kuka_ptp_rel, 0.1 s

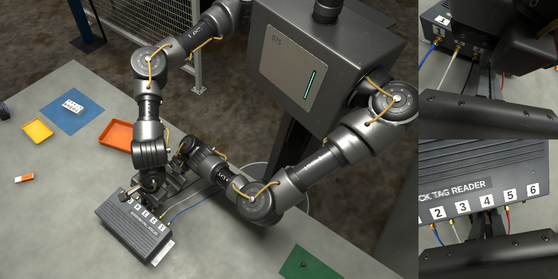R joints 85 -2 -109 65 -70 -10 -39, 612 -48 896, 22 -9 -97, 28 -95 15, 15. L joints 59 -2 -101 82 -9 -92 -49, 584 -56 898, 87 12 -48, 27 -93 26, 2. Torso joints 805. Base. Camera 668 385 1786, -34 -48 -81, -82 57 0

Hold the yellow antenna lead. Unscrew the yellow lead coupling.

R: PTP_REL {A1 -2.49, A2 4.83, A3 3.45, A4 -0.02, A5 5.08, A6 6.21, A7 -4.02}
R: GRIP(22.6)
L: PTP_REL {A1 0.04, A2 0.22, A3 -0.03, A4 0.28, A5 0.04, A6 -0.02, A7 0.08}
L: GRIP(0.3)
